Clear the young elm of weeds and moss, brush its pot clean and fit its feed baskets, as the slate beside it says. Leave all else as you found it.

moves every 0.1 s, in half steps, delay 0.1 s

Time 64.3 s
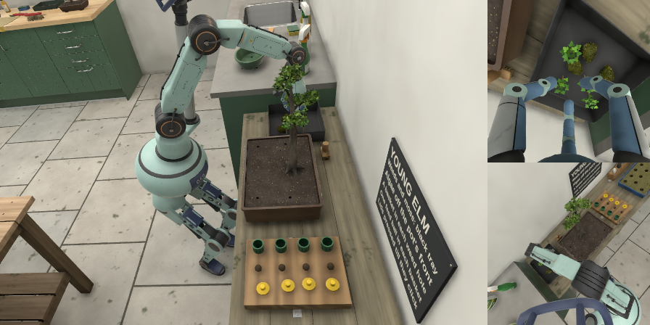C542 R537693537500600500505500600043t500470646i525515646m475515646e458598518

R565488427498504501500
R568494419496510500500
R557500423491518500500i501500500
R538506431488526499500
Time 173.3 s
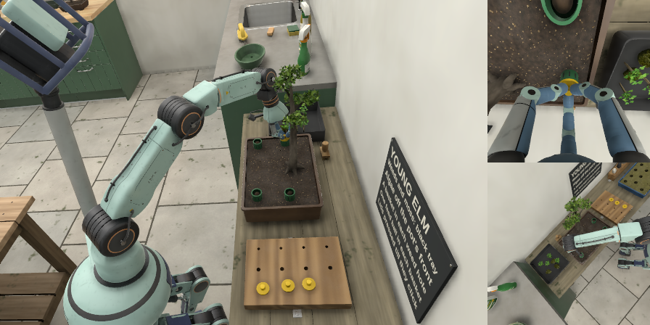C542 R517695498523597495553492584007t500490644i507507644m487507647e443624440

hold
R501524502t500506497i492494495m513493493
R501514502t500499500i500499500m501500500
R500504500t500497500i502501500m499501500
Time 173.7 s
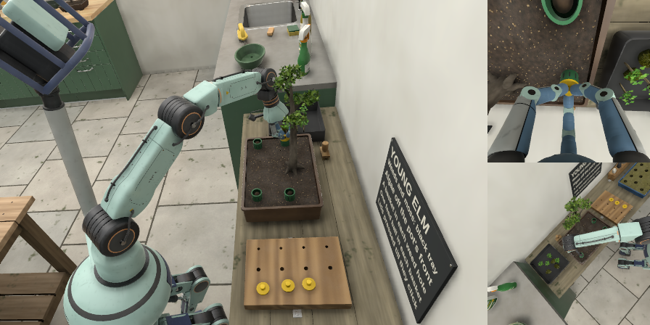C542 R517695498523597494553492584008t500490644i507507644m486508648e443624440

R497492499t500495501i504502501m497502500
R492474497t500492501i508503501m494504499
R482458495t500496501i505501501m498501499
R464462488502500504500t500498501i504500501
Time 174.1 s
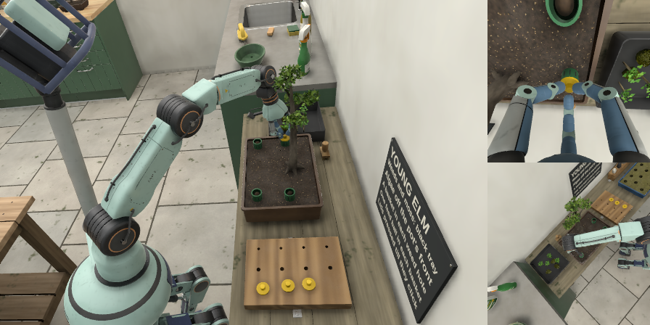C542 R515690498523597494553492584020t500483645i513510645m482510647e441621439

R443474478504500509500t500499501i502500501
R423490463505500515500t500499501i502500501
R409504448506500517500t500499501m501500500
R417508426505500515500t500499501
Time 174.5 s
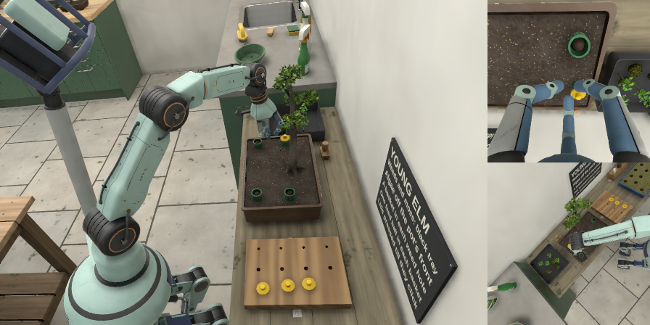C542 R499688490514599498554494584021t500482646i515510646m483510647e432607429

R433508403504500514500
R460504386
R483502378500500504500
R495502376i501500500
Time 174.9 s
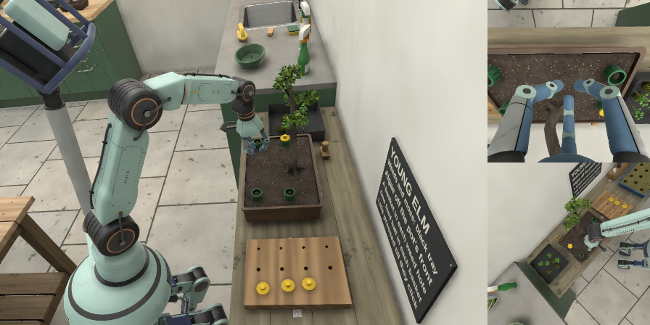C542 R489689467508600501554495584022t500481647i516510646m483510647e423594414

R502502373
R510504376497500504500
R518508374
R529512378
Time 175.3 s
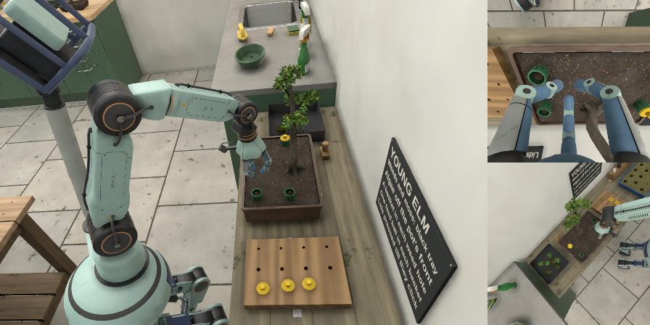C542 R491690439507600501554496584022t500481647i516510646m483510647e417589403

R537514381498500501500
R544516382499500503500
R550518384497500504500
R552518385
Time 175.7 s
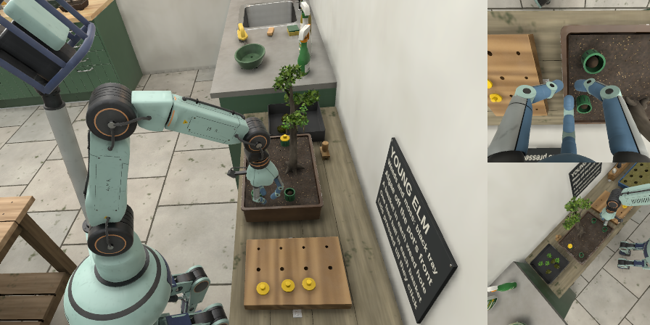C542 R500693413505600501554497584022t500481647i516510646m483510647e421590399

R551518388498500501500
R551518383499500503500
R552518385497500504500
R552518385
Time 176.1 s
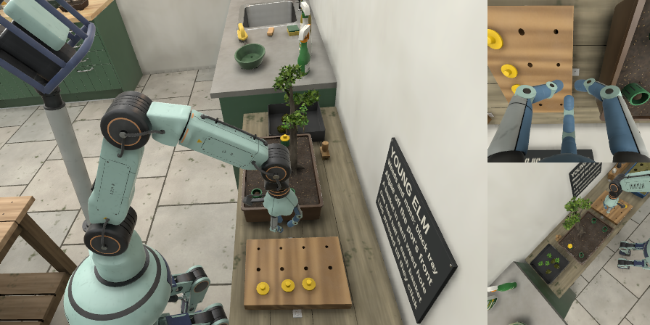C542 R510697388502600501554498584022t500481647i516510646m483510647e432595394

R550518386498500501500
R547518394499500503500
R541516408
R532512427498500501500
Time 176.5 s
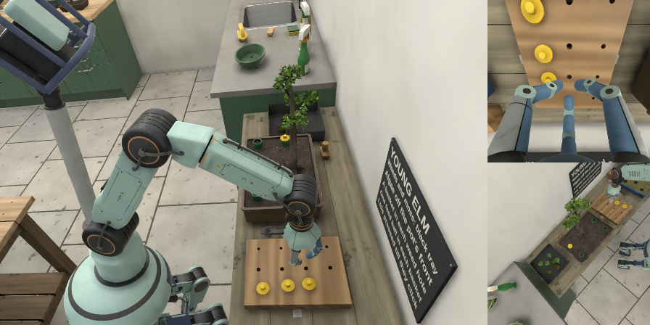C542 R520701365501600501554499584022t500481647i516510646m483510647e443602385

R523508450
R512504474
hold
hold
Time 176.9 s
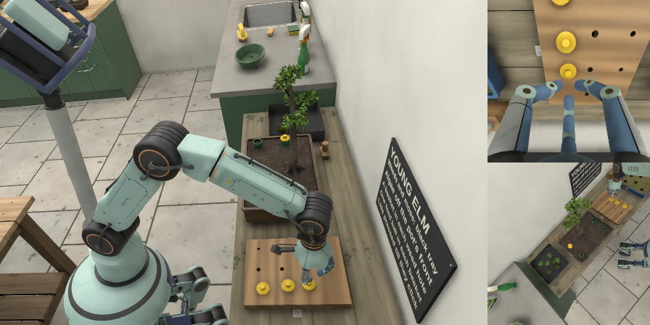C542 R524702358501600500554499584022t500481647i516510646m483510647e447605382

hold
R496518502
R492536502
R492544502499500503500
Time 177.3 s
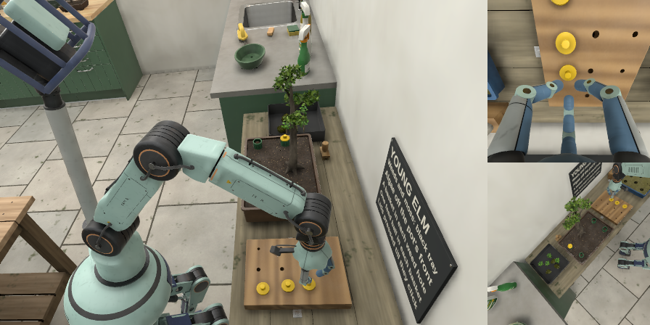C542 R523706359501600500554500584022t500481647i516510646m483510647e447605382

R494542501
R496534502
R498528501
R500516500
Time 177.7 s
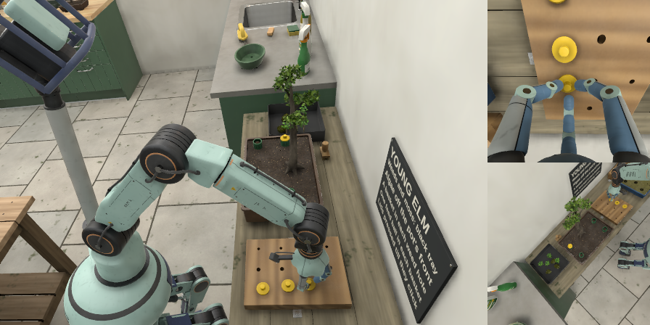C542 R522714359500600500554501584022t500481647i516510646m483510647e450608381

hold
hold
Rt500505500i496498500m505497500
hold
Rt500505500i496498500m505497499
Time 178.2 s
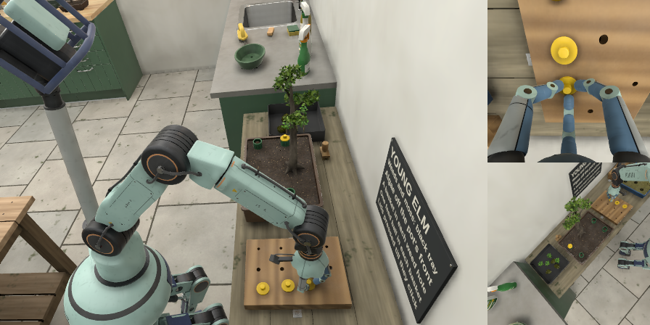C542 R522714359500600500554500584017t500484647i514508646m486509647e450608381

Rt500500499i496498500m501499499
Rt500499500i496498500
Rt500504498i497497498m505497498
Rt500509496i494495495m510494495
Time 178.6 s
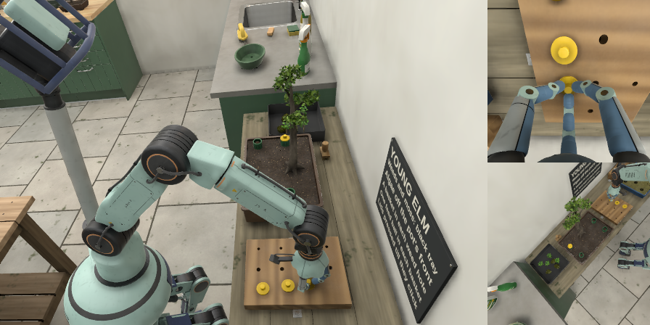C542 R522714359500600500554500584012t500485647i511507647m488507646e450608381

Rt500510496i494495495m510494495
Ri493495496
Rt500510496i491493495m509494495
Rt500511495i489492493m511492493
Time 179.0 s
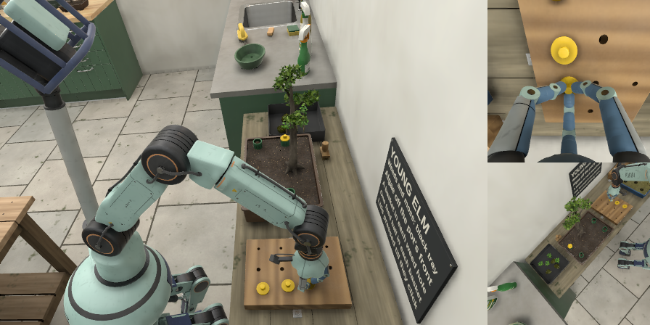C542 R522714359500600500554500584009t500487646i511507645m491506645e450608381

hold
hold
R500478500
R500454500
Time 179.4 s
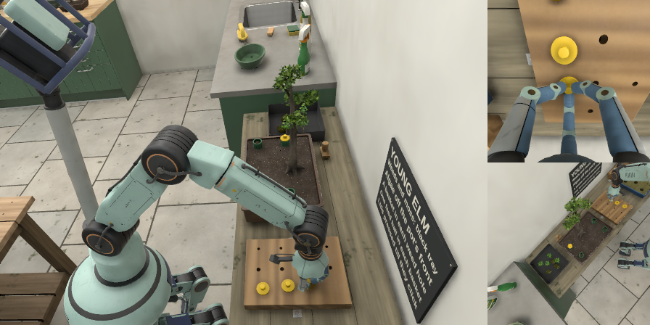C542 R522712359500600500554500584008t500487646i511507645m491506645e449607381

R498432501
R496420506
R491426524
R482442546m510491493
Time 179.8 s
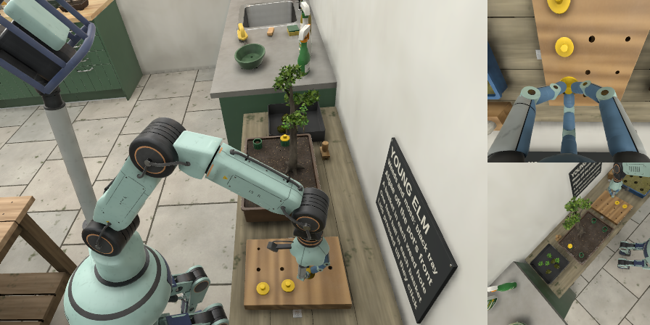C542 R521697361500600500554500584008t500487646i511507645m491506645e443602384

R470458573
R463472595
R459478610i490491494
R456480613t500512494i488490493m512490492
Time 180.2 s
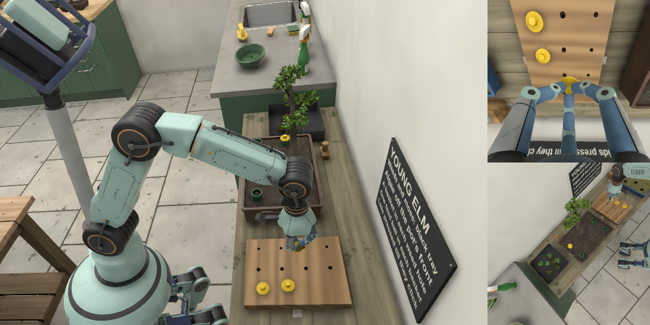C542 R513689381500600499554501584008t500487646i510506645m491506645e433595392

R454484614502500499500t500514493i486489491m514489490
R454486614501500497500t500516491i485488489m516488488
R454492619503500496500
R453496617503500496500m516489489
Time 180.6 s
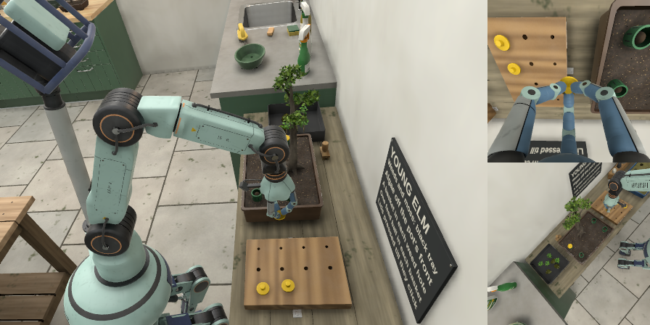C542 R503686406502600499554500584007t500487646i510506645m491505645e422590398

R454498619502500495500
R457500615502500495500
R463500619503500496500
R466500622503500496500
